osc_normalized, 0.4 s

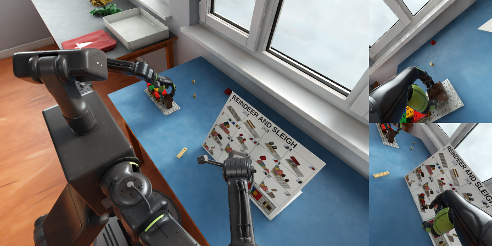R 381 -243 146, 1 -1 -100, 82 57 0, 22, tips 15 21 124, 15 72 125, 6 43 74, -10 40 66, -21 39 60. L 441 304 84, 1 -3 -100, -100 1 -1, 36, tips 14 -20 124, 23 -71 126, 6 -71 125, -10 -41 57, -22 -41 52. Base. Camera 32 -482 875, 36 55 -75, 82 -57 -2

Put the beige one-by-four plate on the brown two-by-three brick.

[0.000, 0.000, 0.000, 0.000, 0.000, 0.000, 0.54, 0.000, 0.000, 0.000, 0.000, 0.000, 0.000, 0.000, 0.000, 0.000, 0.000, 0.000, 0.000, 0.000, 0.000, 0.000, -0.001, -0.001, 0.072, 0.000, 0.000, 0.000, 0.23, 0.006, -0.004, 0.000, 0.000, 0.000, 0.000, 0.000, 0.000, 0.000, 0.000, 0.009, 0.031, 0.000, 0.011, 0.030, 0.000, 0.000, 0.000]
